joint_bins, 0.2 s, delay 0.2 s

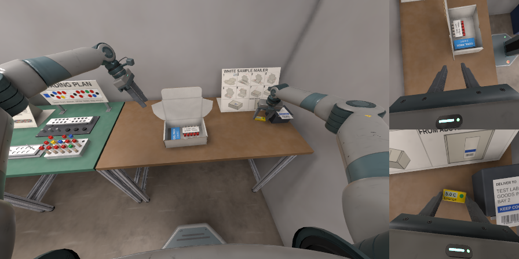R joints 79 44 -98 52 87 -60 27, 783 -520 20, 24 -7 -97, -27 -96 0, 73. L joints 97 37 -99 68 116 -77 -59, 742 229 221, 0 -38 -93, -100 -5 3, 44. Torso joints 802. Base. Head -4 47. Camera 136 -6 646, 67 -5 -74, -7 -100 0

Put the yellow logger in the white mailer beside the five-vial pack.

134 130 130 135 126 120 133 130 128 128 128 128 128 128 128 89 128 128 128 128 128 128
